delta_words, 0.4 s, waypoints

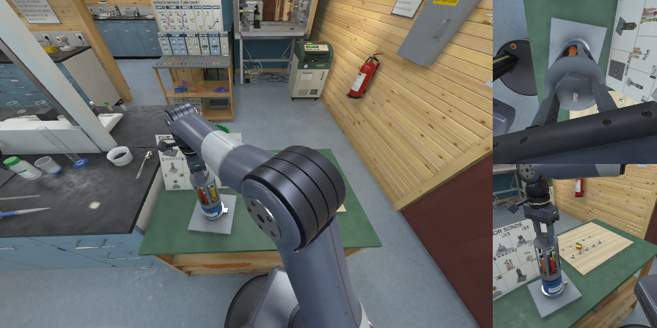R -160 460 359, 1 100 0, -35 0 94, 46. Base. Head 33 49. Camera 774, 0 75 66, 100 0 0

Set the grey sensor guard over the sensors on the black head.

R down 10 near 1 close 10 B500500500 E499500
